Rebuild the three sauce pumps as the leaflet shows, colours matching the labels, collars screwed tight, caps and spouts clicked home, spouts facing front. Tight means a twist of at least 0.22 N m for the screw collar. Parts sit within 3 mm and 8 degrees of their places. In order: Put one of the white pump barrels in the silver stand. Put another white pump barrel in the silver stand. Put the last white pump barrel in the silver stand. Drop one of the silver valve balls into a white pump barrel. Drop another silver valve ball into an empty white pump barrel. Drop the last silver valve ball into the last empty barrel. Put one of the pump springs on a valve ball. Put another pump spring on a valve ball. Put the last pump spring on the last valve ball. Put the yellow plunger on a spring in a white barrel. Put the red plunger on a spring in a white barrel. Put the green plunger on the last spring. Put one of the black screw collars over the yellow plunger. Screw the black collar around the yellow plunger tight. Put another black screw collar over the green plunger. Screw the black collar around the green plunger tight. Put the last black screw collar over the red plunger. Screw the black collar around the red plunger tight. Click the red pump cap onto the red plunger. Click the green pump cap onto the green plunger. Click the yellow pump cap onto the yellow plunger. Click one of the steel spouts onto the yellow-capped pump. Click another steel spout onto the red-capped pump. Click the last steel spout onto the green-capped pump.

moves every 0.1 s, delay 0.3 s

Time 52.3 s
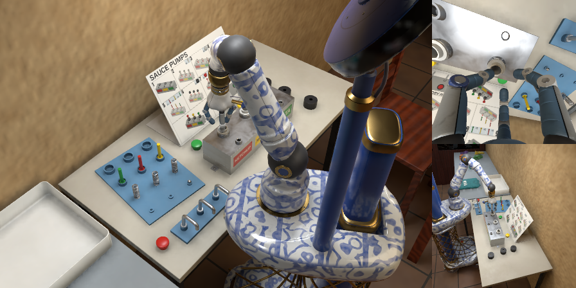C546 R497796557500600500421500439040t500472647i524514647m476514646e510678498

R471524464
R471527464
R473530466499499501500
R476532469
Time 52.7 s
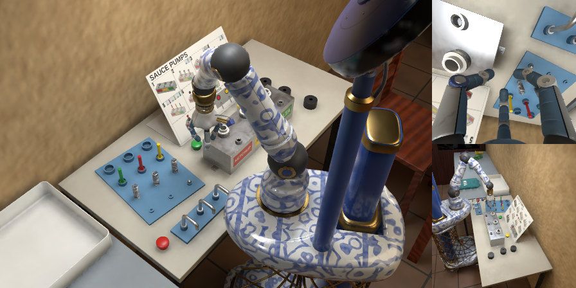C546 R485804542501600501421501439040t500472647i524514647m476514646e504680491

R479533474
R486528482
R492521490e485512503
R497511496
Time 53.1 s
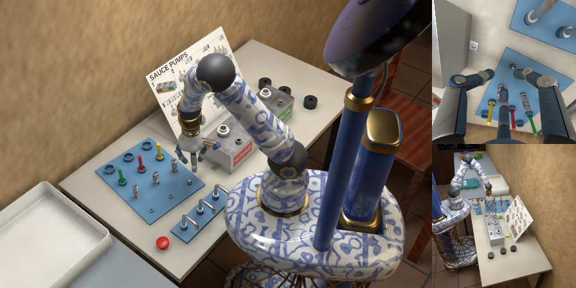C546 R475817529501600500421500439040t500472647i524514647m476514646e495686489

R499504499
hold
hold
hold
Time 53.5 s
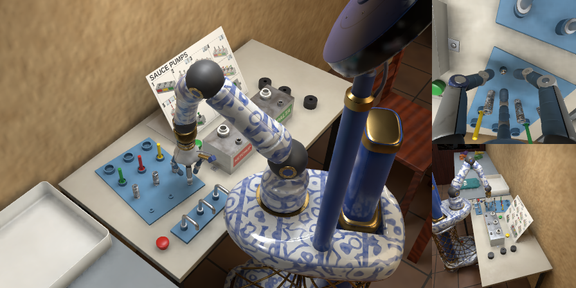C546 R473823526500600500421500439040t500472647i524514647m476514646e491689490

R500505501t500503500i497499500m502499500
R501511501t500505500i496498500m504498500
R500516501t500505500i496498500
R500517501t500505500i496497500m504498500
R500514500t500505500i496497500m504498500
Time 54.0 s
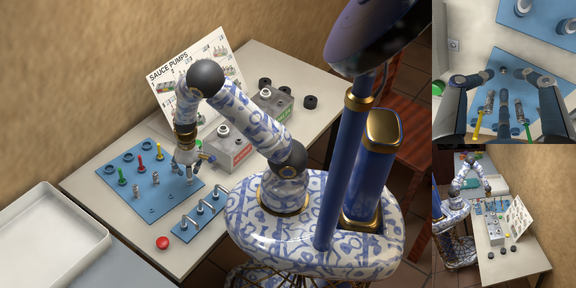C546 R473825526500600500421500438038t500473647i523513647m476514646e490691492

R500510500t500505500i496497500m504498500
R500505500t500505500i495498500m504498500
Rt500505500i495498500m504498500
R500500500t500505500i495498500m504497500
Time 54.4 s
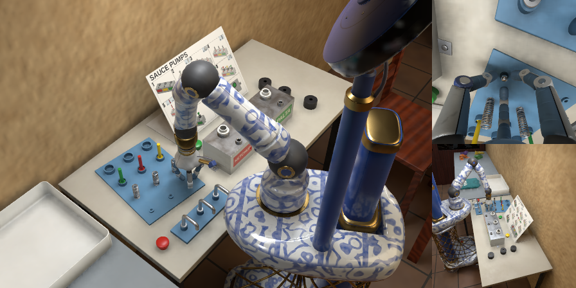C546 R473831526500600500421500438026t500480647i518510647m481511647e487694496

Rt500505500i495497500m504497500
Rt500503500i495497500m504497500
Rt500500499i500499500m504498500
Rt500499499i500500499m505498500
